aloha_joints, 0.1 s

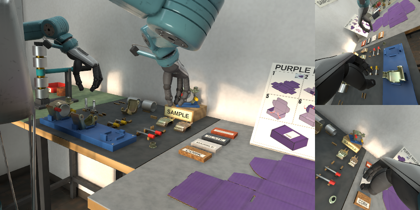R joints 60 42 -77 103 31 -69 67, 518 -179 145, -1 1 -100, 100 0 -1, 17, tips 15 31 124, 21 63 125, 4 63 125. L joints 37 46 -57 123 38 -64 24, 397 122 148, 0 0 -100, -75 66 0, 22, tips 15 -28 124, 23 -65 125, 6 -65 125. Torso joints 400. Base. Camera -72 -691 335, 69 68 -25, 71 -70 6
[0.653, 0.801, -1.003, 2.146, 0.672, -1.114, 0.415, 0.23, 0.015, -0.028, 0.124, 0.023, -0.065, 0.125, 0.006, -0.065, 0.125, 1.053, 0.727, -1.337, 1.796, 0.538, -1.201, 1.168, 0.17, 0.015, 0.031, 0.124, 0.021, 0.063, 0.125, 0.004, 0.063, 0.125, 0.400, 0.000, 0.000, 0.000]

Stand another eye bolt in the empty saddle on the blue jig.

[0.653, 0.801, -1.003, 2.147, 0.671, -1.114, 0.416, 0.23, 0.015, -0.028, 0.124, 0.023, -0.065, 0.126, 0.006, -0.065, 0.125, 1.053, 0.727, -1.337, 1.797, 0.537, -1.202, 1.169, 0.18, 0.015, 0.031, 0.124, 0.021, 0.063, 0.125, 0.004, 0.063, 0.125, 0.400, -0.009, 0.006, 0.098]
